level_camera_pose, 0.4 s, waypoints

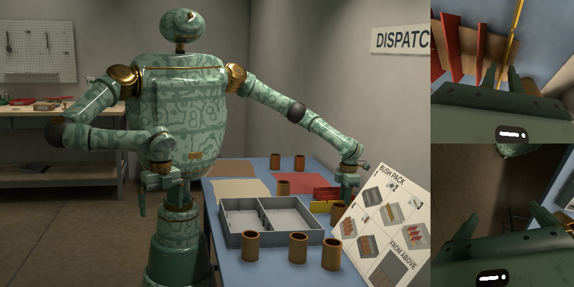R -158 478 1088, 0 100 0, 84 0 54, 110. L 516 577 1406, -1 100 1, 12 1 -99, 26. Base. Camera 634, 0 24 97, 100 -1 0
R461620522500600500584500554110 L629644602499600501512501401026 B500500500

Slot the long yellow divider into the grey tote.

L629647601499600500512501401026
